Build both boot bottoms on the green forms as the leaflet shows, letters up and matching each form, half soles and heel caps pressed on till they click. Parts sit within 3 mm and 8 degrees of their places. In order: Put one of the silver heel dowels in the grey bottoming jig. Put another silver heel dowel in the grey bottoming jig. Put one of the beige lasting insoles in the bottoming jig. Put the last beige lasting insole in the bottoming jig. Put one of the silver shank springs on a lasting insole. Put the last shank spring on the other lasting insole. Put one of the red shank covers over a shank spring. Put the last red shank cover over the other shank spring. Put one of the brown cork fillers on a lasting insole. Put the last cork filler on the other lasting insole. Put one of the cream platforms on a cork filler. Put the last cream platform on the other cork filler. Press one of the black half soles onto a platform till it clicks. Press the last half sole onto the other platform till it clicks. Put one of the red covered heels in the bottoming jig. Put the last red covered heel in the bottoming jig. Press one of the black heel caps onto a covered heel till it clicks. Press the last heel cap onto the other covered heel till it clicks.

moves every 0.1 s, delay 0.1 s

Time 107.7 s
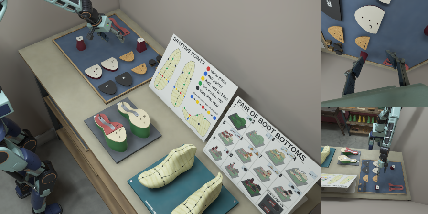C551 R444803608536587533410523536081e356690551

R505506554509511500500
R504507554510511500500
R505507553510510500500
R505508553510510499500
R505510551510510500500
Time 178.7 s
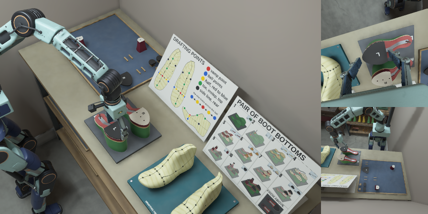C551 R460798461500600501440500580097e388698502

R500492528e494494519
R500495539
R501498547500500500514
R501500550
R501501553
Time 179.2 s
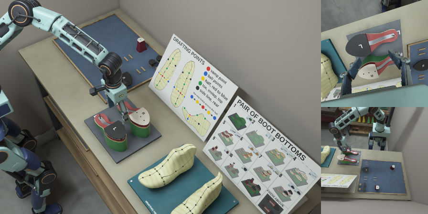C551 R460795480501600500440500580101e384694511

R500503554500500501500
R500505554500500501491
R501506553
R501507553e494506525
R500508553e495508526
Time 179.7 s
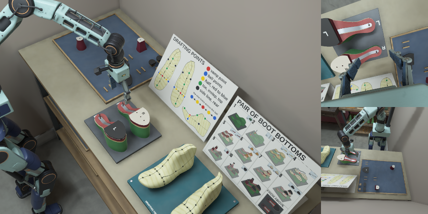C551 R460797509500600500440500580102e380694524

R500509553
R501510551
R501513551
R500515549500499500500
R500517546
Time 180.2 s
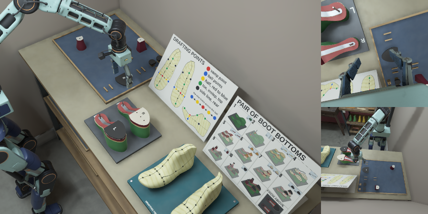C551 R460803538500600500440500580102e378699537

R501519540
R501520533
R501519523
R500518515
R500515508
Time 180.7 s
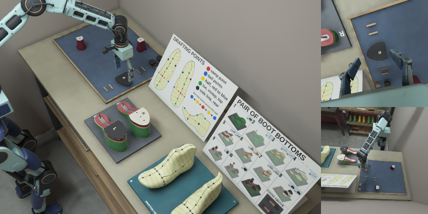C551 R460813555500600500439500579102e379708545

R500511504
R500506501
hold
hold
hold
hold
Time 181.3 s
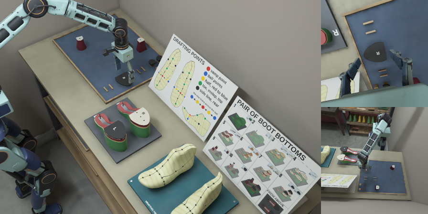C551 R460817557500600500439500579102e380711546

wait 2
R500504500
R500508500
R500511499
R501511499
R501511499
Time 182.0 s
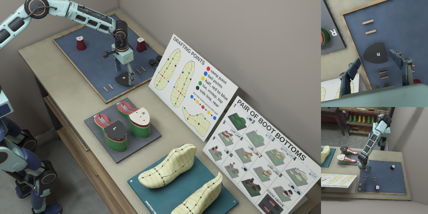C551 R460820557500600500439500579102e381712547

R500511500e501507504
R500509500
R500505501
R500502500
hold
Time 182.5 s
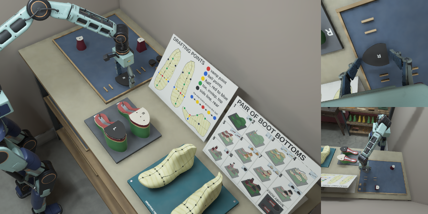C551 R460825557500600500439500579102e382715548

R500500500500500500472
R500500500
hold
hold
hold
hold
